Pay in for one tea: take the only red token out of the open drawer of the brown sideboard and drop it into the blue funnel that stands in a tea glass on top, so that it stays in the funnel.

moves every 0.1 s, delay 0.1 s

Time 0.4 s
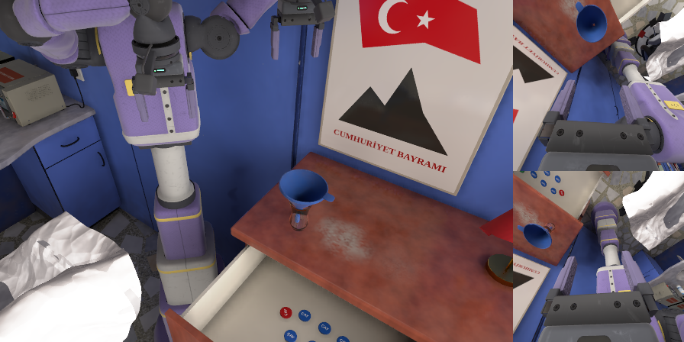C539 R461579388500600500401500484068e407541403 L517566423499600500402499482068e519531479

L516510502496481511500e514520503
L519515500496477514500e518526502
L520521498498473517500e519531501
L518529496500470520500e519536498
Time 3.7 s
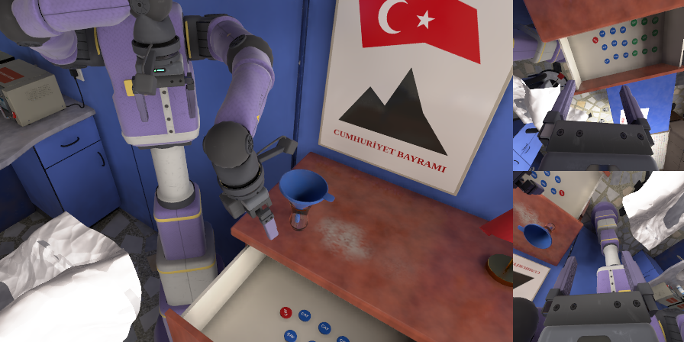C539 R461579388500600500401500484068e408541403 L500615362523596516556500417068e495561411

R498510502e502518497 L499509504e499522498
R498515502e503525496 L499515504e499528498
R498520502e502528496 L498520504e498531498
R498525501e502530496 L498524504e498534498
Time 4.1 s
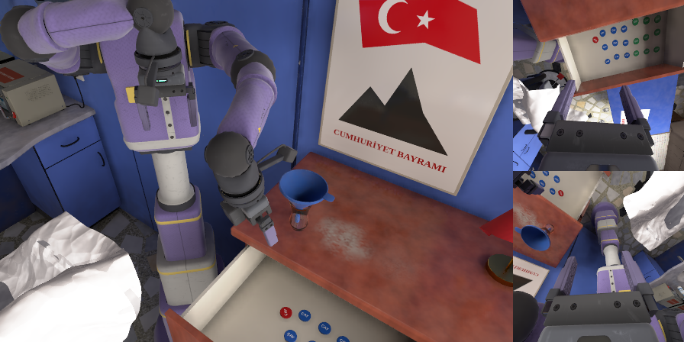C539 R461584388500600500401500484068e408547402 L500620362523596516556500417068e496568411

R498526501e501531495 L498526504e497534498
R498521502e502526497 L498522504e496529497
R498519502e502523498 L498519504e496525497
R498518502e502522498 L498517504e495524497
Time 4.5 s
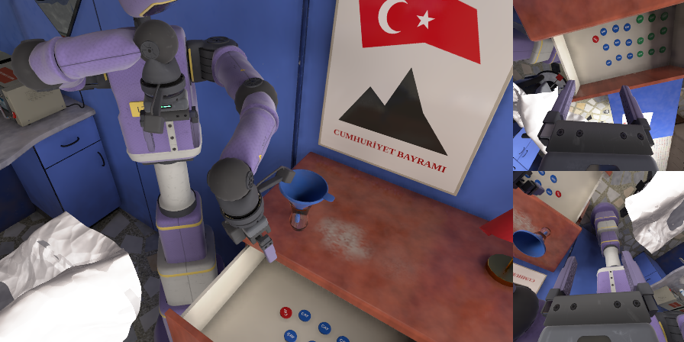C539 R461594388500600500401500485068e408559401 L500630362523596516556500417068e498581411

R498517502e502521498 L499516504e495523497
R498515502e502520499 L499515504e495521497
R498515502e502520499 L498515503e495520497
R498516502e502521499 L498516504e495521497
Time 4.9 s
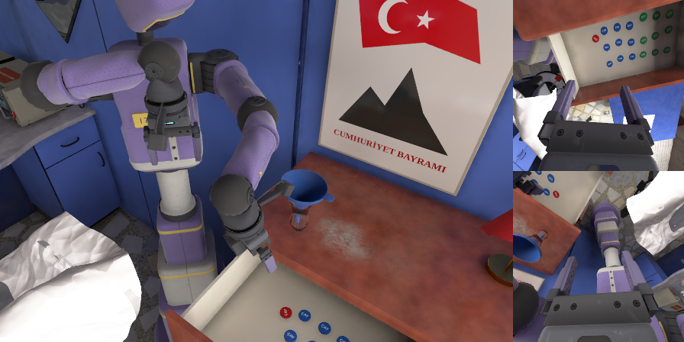C539 R461603388500600500401500485068e408568400 L500639362523596516556500417068e498591411

R498518502e502522499 L498517504e495523497
R498519501e502523499 L498518503e495524497
R498519501e502524498 L498519503e495526497
R498518502e502523498 L498518504e495524497
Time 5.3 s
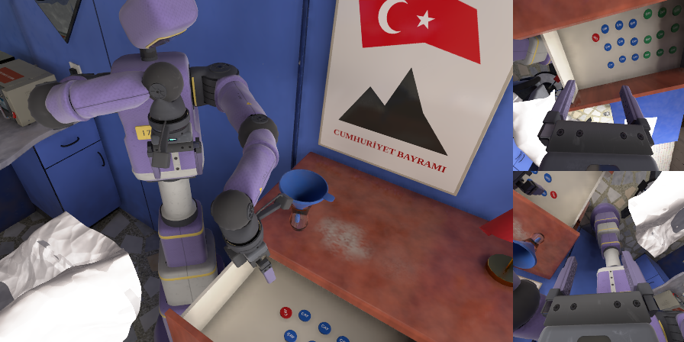C539 R461610388500600500401500484068e408577399 L500646362523596516556500417068e499601411

R498517502e502521498 L498517504e495522497
R498515502e502519499 L498515503e495520497
R498516502e502520499 L498515503e495522497
R498515502e503521499 L499514504e495523497
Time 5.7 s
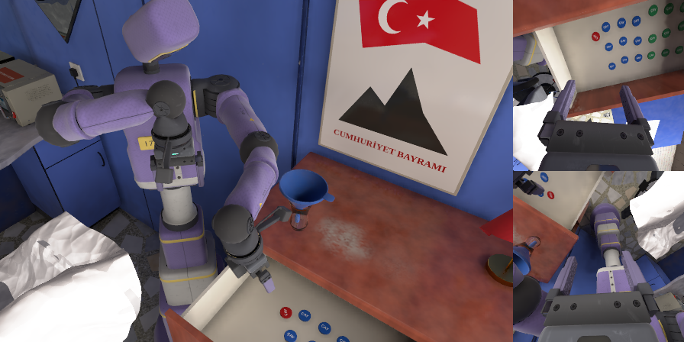C539 R461619388500600500401500484068e408586399 L500655362523596515556500417068e499611411

R498510501e504518500 L499510504e495520497
Re503510500 L498504503e494512497
Le493504496
R498500503
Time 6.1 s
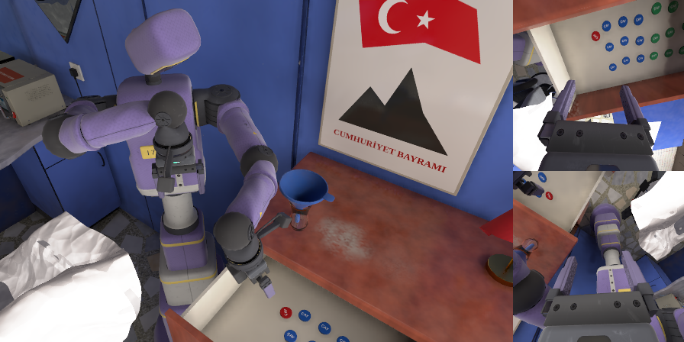C539 R461622388500600500401500485068e409593398 L500658362523596515556500417068e499620411

hold
hold
hold
Le497494498
Le498490498
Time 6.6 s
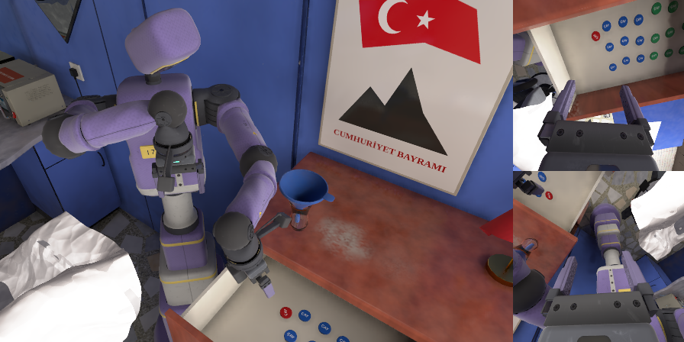C539 R461622388500600500401500485068e409593398 L500658362523596515556500417068e499620411

Le498487498
Le497485497
Le496487497
Le495489497
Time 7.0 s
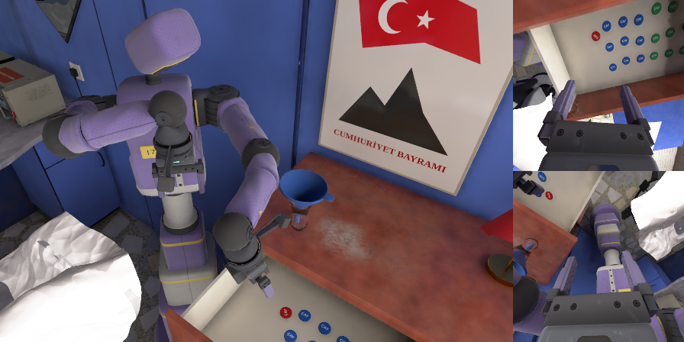C539 R461622388500600500401500485068e409593398 L499659362523596516555500417068e500615411

Re501499500 Le493488498
Le492488498
Le492491497
hold
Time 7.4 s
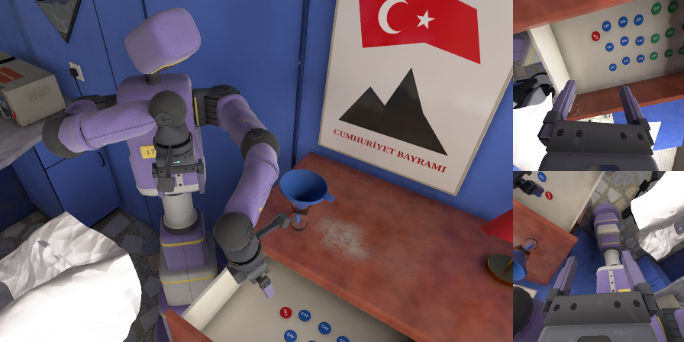C539 R461622388500600500401500484068e409593398 L500659362523596516556500417068e499608411

hold
L499499503
hold
hold
L502508506502501497473
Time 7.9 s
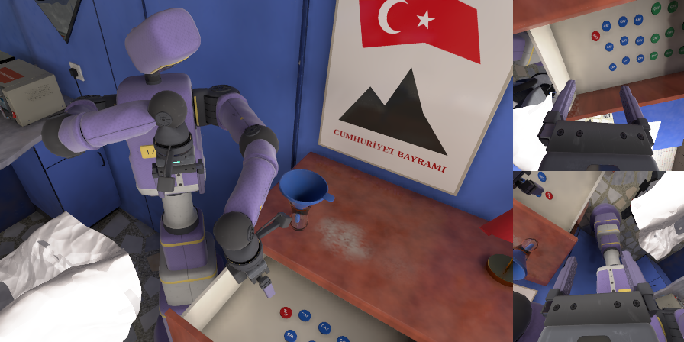C539 R461622388500600500401500484068e409593398 L500658362523596516556500417068e499607411

L507517509503503494500
L512525512505505491500
L515531514506505489500
L516533514506506488500e492519495
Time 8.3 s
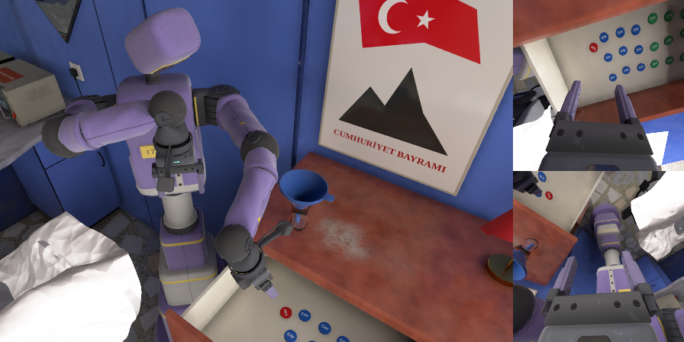C539 R461622388500600500401500484068e409593398 L504668365534592520551500414044e500611411

L516533514506506487500
L516532514506506488500
L515533514506506489500
L514535514505505491500
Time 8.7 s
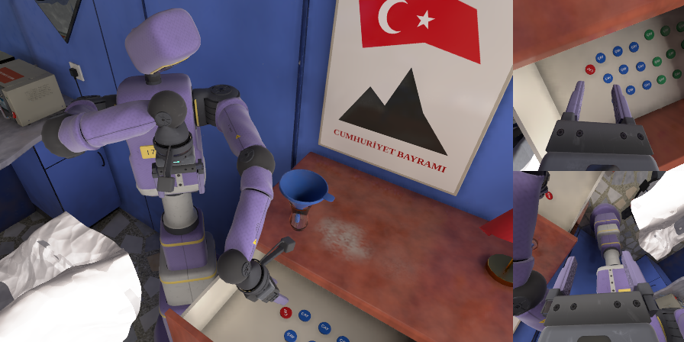C539 R461622388500600500401500484068e409593398 L512683370552582524543500410041e498619410

L511537513503505494500
L507536512500504498500
L504532511499504502500e497526507
L502524509
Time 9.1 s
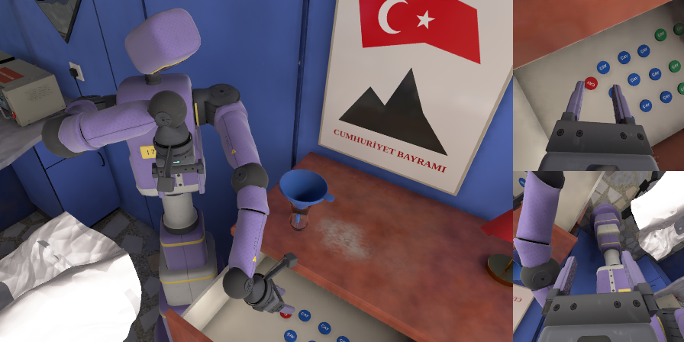C539 R461622388500600500401500484068e409593398 L517700375559577523537500407041e494631411

L501515508499502502500
L499506505
L499500503499500500500
hold
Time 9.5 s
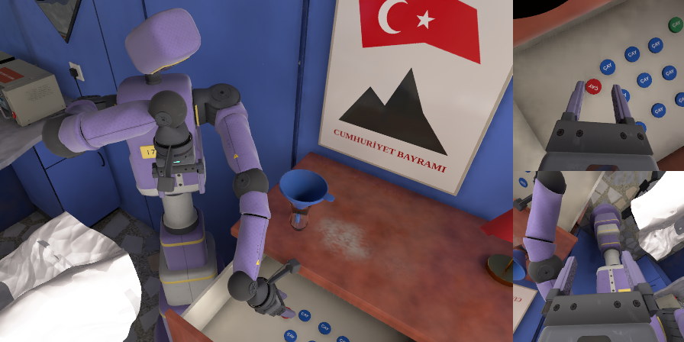C539 R461622388500600500401500484068e409593398 L518706376558579521534501406041e494637413

hold
hold
L499506505499502501500
L500513506499503502500
L501514506499503503500
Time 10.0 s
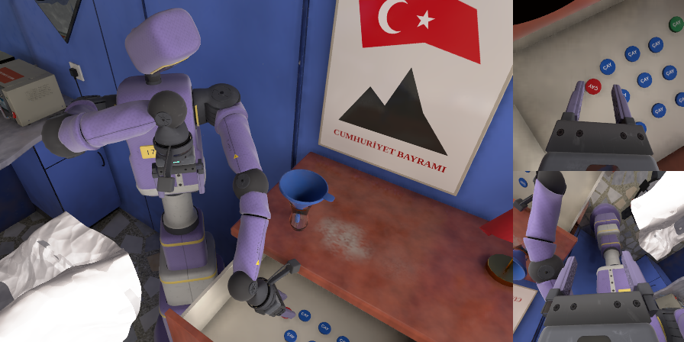C539 R461622388500600500401500484068e409593398 L518708377557579520534500406041e495638414

L501512506499502502500
L500510506499502501500
L499508506
L499503505500501501500
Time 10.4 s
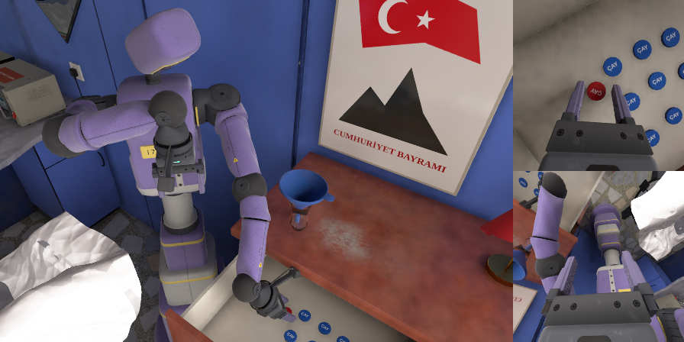C539 R461622388500600500401500484068e409593398 L519715378556581518530500405041e494642415

hold
L499499503500500500460
hold
hold
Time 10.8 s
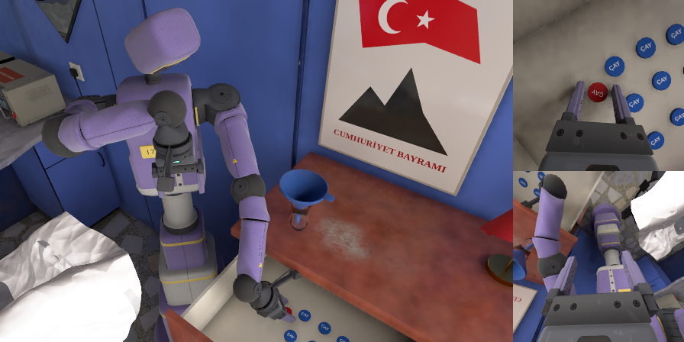C539 R461622389500600500401500484068e409593398 L519716378555582517529500404040e493643416

hold
hold
hold
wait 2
L498489502500499499500
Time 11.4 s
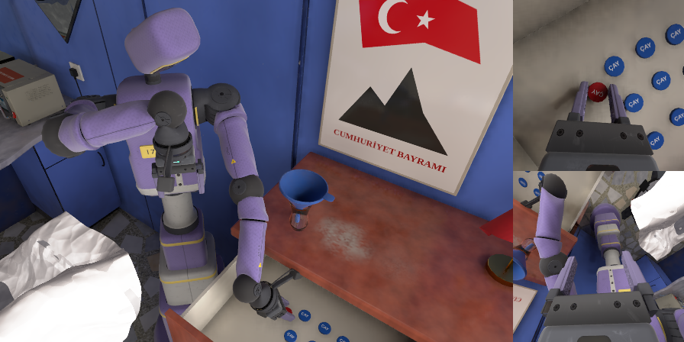C539 R461622388500600500401500484068e409593398 L519716378555582517530500404030e492643416

L496479499500498498500
L495472496500497498500
R498499502 L494469496501496497500
L494468496501496497500
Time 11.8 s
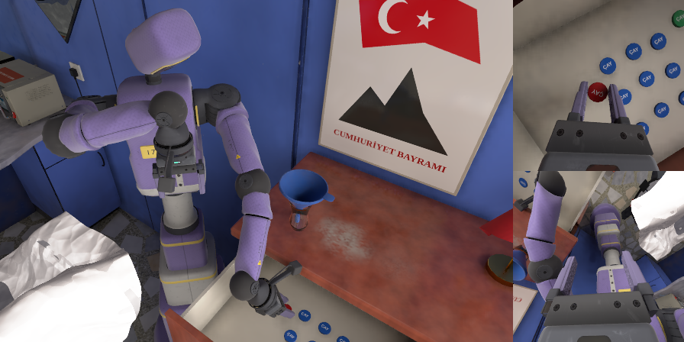C539 R461622388500600500401500484068e409593398 L518707376557580519533500406030e496638414

L494466496501496497500
L494461495502496496500
L494455495502497496500
L495451496501499498500e502471494
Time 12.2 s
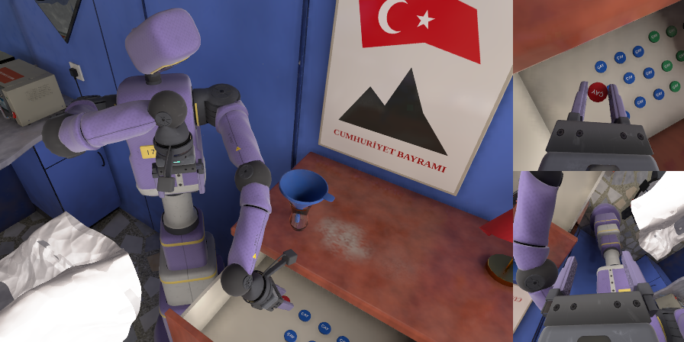C539 R461622388500600500401500484068e409593398 L516691372559577524538500408030e496630411

L497448499501502500500
L499446504502508502500
L500446507502513504500
L502447509502515506500
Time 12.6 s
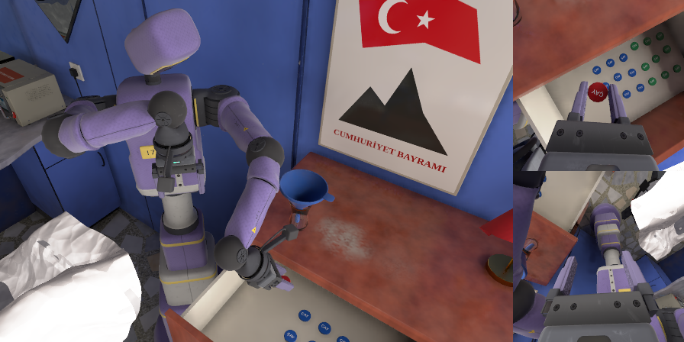C539 R461622388500600500401500484068e409593399 L515668372560577520530502405030e503615412

L503449511502516506500
L503453514502517506500e520472522
L503458515502517507500e518476523
L504464517502517507500e518483525
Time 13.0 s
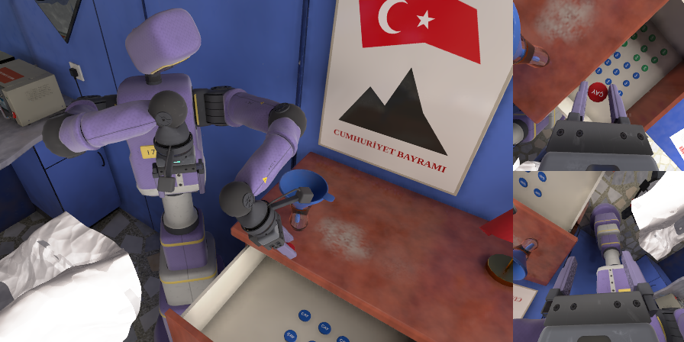C539 R461622388500600500401500484068e409593398 L517647376556583507505505400030e514600422

L505469519502518506500
L505474521502518506500
L505479523502517507500
L506483524501517507500
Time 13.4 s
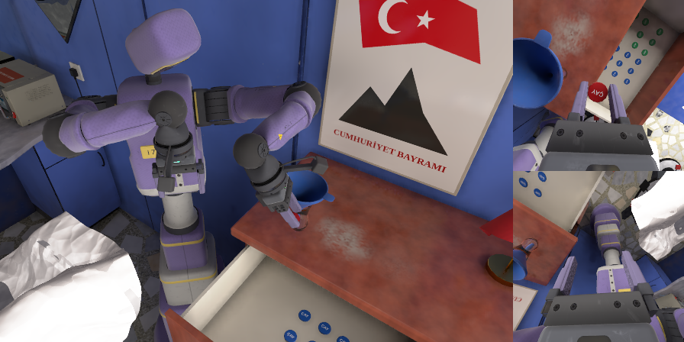C539 R461622388500600500401500484068e409593398 L519634384548588495477507403030e523594435

L506488526502518507500
L507493528502518507500
L507496529502517506500
L507500531502517506500
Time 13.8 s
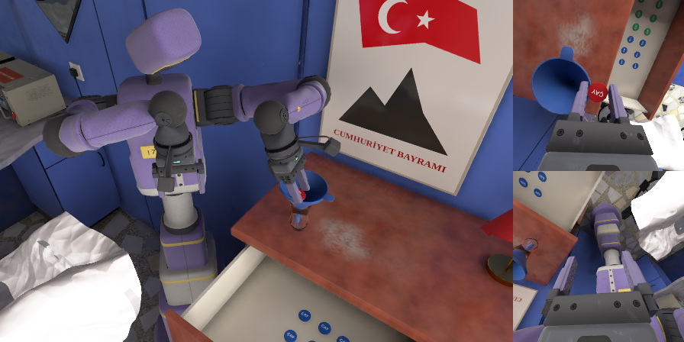C539 R461622388500600500401500484068e409593398 L523629396536592485451505413030e531598449

L508503531502517507500
L507505529502515506500
L505506525501513505500
L503505519501510504500
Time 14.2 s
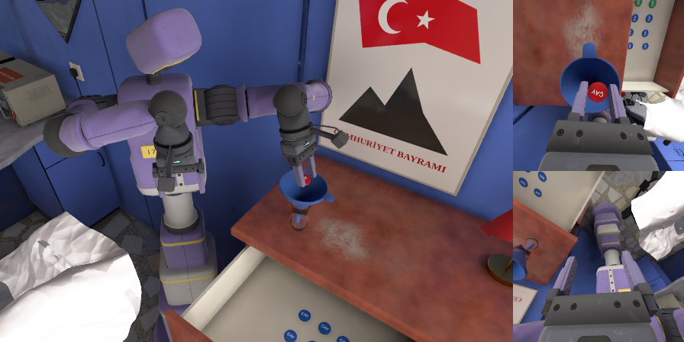C539 R461622389500600500401500484068e409593398 L527631409523595480432501427030e535607464

L502502512501506502500
L500501506501503501500
L499500503
hold
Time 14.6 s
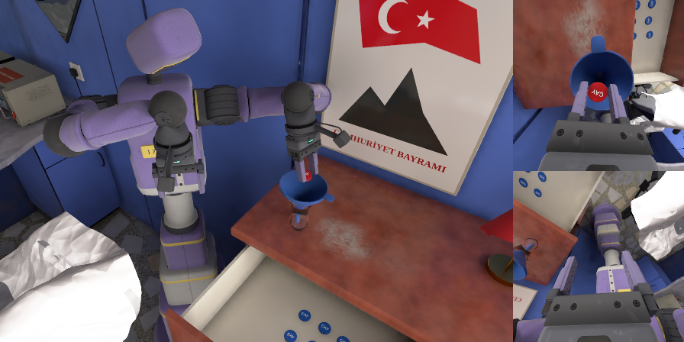C539 R461622388500600500401500484068e408593398 L528632413518596479426500433030e536612470

hold
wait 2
L498499502
L497498502
hold
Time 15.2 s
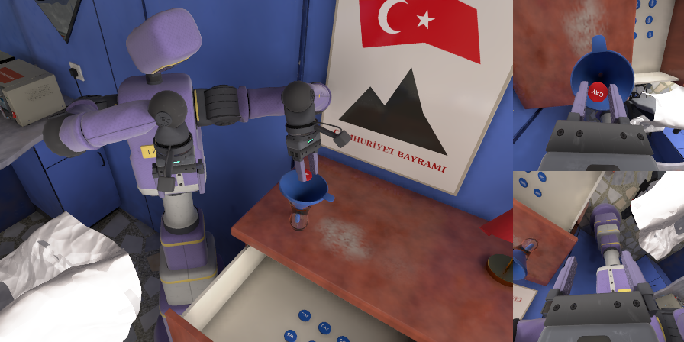C539 R461622388500600500401500484068e409593398 L528632413518596479426500433030e536612470

hold
L497505497
L495510494
L496514496
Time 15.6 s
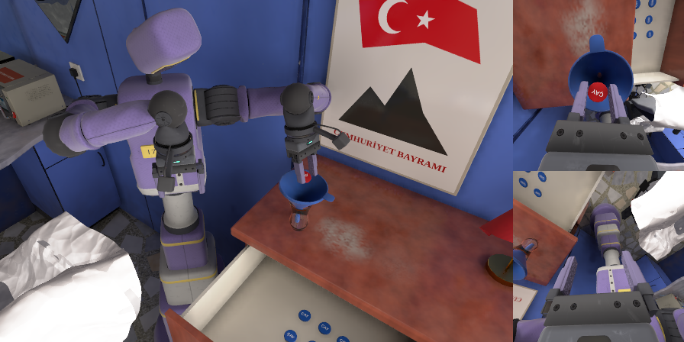C539 R461622388500600500401500484068e409593398 L527634412518596480426500433030e536612470

L498517499
L498516501
L498512502499500500510
L498506501
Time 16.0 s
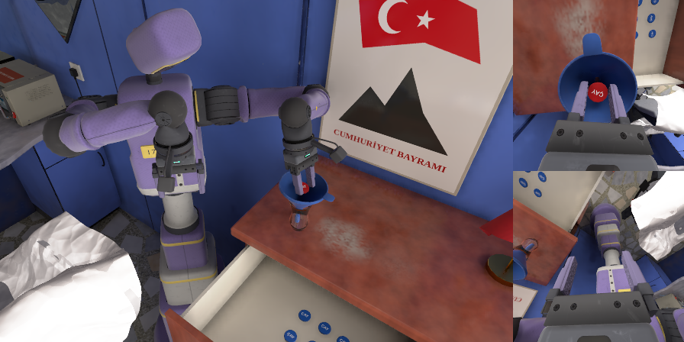C539 R461622388500600500401500484068e409593398 L527641411518596479426500433030e536613471

L498501501500500500500
hold
hold
hold
L499490501
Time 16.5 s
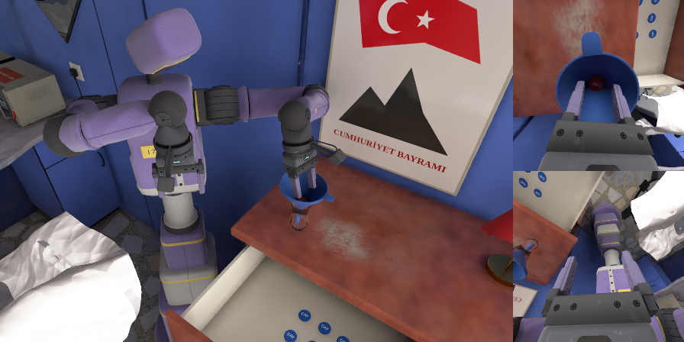C539 R461622388500600500401500484068e408593398 L527642411518596479426499433040e536614471

L499479499500500500517
L498468494
L497462487499500499500
L495467474498500498500e496472473
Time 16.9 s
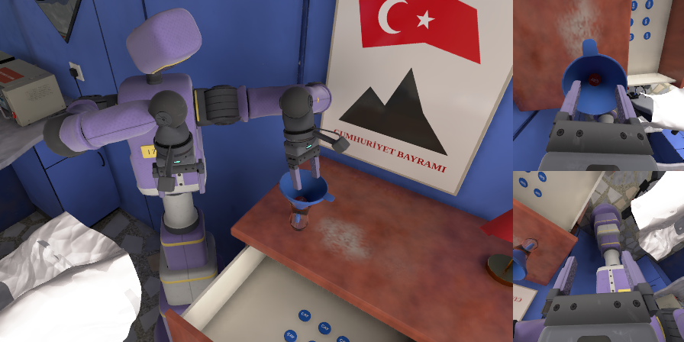C539 R461622389500600500401500484068e408593398 L527634409518596479426499433051e536610468

L493475463498500497500e492469467
L492482462498500497500e490474468
L493487468497500497500
L495491477
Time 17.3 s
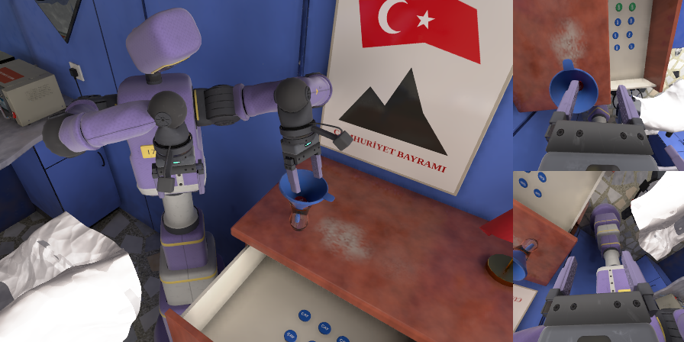C539 R461622388500600500401500485068e408593398 L524622393521595477426500433057e533598455

L496494485
L497497493499500499500
L498498499
hold
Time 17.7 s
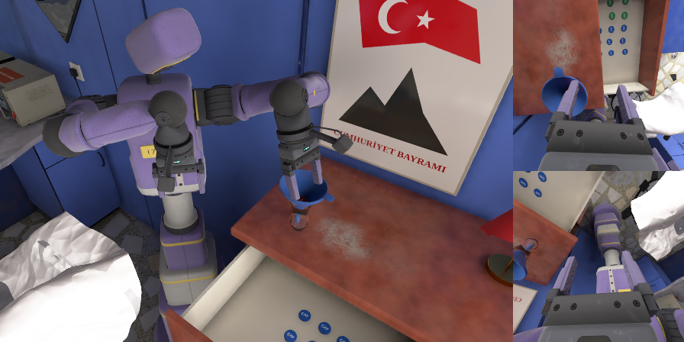C539 R461622388500600500401500484068e409593398 L523620387523594475426500433057e530595449

hold
hold
hold
hold
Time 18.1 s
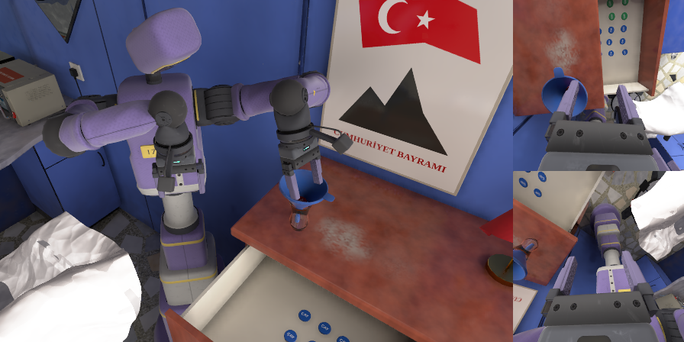C539 R461622388500600500401500484068e408593398 L523619387523594475426500433057e530595449

hold
hold
hold
hold
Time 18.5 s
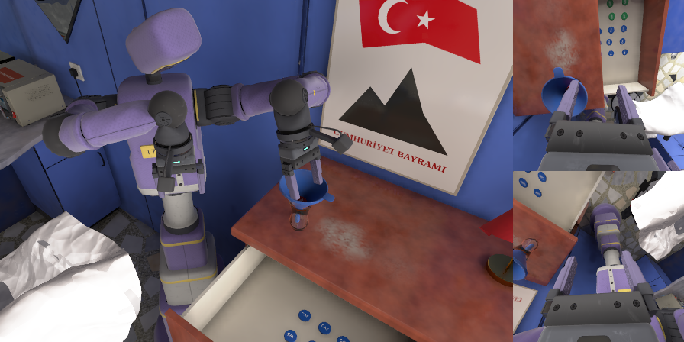C539 R461622388500600500401500484068e408593398 L523619387523594475426500433057e530595449

done
